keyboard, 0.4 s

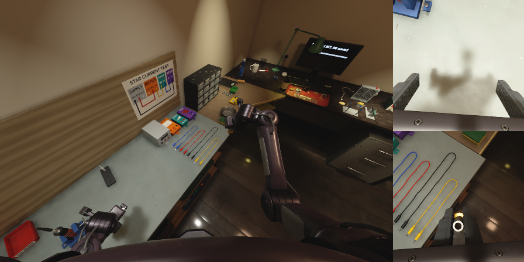R 193 539 504, -3 88 48, 100 0 6, 13. L -366 710 94, -31 93 17, 48 0 88, 110. Base. Camera 822, 0 75 66, 100 0 0

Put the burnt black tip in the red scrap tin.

R> x13 L> a46 r20 s8 q10 x40
